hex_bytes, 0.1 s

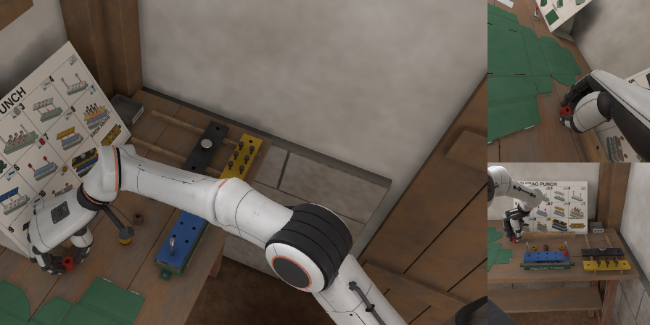R -272 970 455, -2 100 -1, -92 -2 -40, 15, tips 21 46 177, 34 82 178, 9 82 178, -14 57 94, -30 55 85. Base. Camera 997, 10 78 62, 99 -12 0

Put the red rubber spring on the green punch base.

800800800800800800FFF8008137FB7FC7EC7F2800800800800800800800800800800800800
